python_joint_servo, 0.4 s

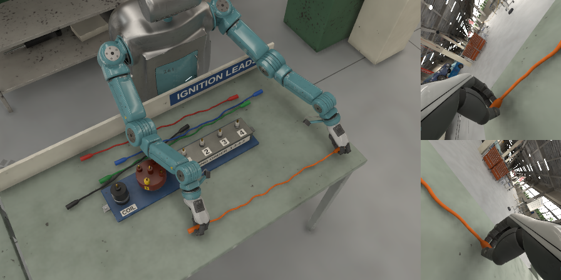R joints 66 8 -19 57 -2 -71 12, 735 -267 31, 5 -24 -97, 99 -7 7, 10, tips 15 34 124, 21 60 125, 4 59 125. L joints 74 16 -14 37 12 -56 -8, 762 383 32, 9 23 -97, -100 2 -9, 10, tips 14 -36 124, 21 -61 125, 4 -61 125. Torso joints 229. Base. Camera 1173 -520 1390, -45 30 -84, 54 84 2
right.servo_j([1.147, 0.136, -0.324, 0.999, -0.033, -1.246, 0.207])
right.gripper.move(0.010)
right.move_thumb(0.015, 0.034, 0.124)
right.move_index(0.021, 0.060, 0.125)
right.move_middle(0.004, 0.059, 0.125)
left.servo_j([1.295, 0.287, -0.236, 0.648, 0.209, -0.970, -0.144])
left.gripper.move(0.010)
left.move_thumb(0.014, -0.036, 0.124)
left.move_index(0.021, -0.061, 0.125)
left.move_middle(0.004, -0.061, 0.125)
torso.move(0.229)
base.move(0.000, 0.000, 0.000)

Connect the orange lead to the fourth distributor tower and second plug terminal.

right.servo_j([1.157, 0.212, -0.324, 1.213, 0.099, -1.488, 0.340])
right.gripper.move(0.000)
right.move_thumb(0.018, 0.058, 0.114)
right.move_index(0.020, 0.043, 0.118)
right.move_middle(0.004, 0.052, 0.122)
left.servo_j([1.198, 0.331, -0.160, 1.042, 0.215, -1.340, 0.051])
left.gripper.move(0.000)
left.move_thumb(0.018, -0.062, 0.112)
left.move_index(0.020, -0.043, 0.117)
left.move_middle(0.005, -0.051, 0.120)
torso.move(0.231)
